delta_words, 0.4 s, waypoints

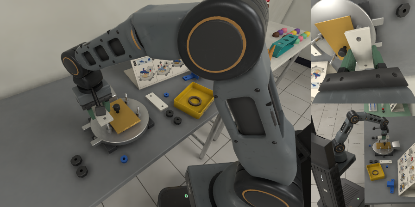R -184 406 366, -1 100 0, -78 -1 -62, 43. Base. Camera 529, 1 71 70, 100 -2 0

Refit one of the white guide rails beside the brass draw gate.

R right 2 down 11 away 3 tipaway 0 close 10 B500500500
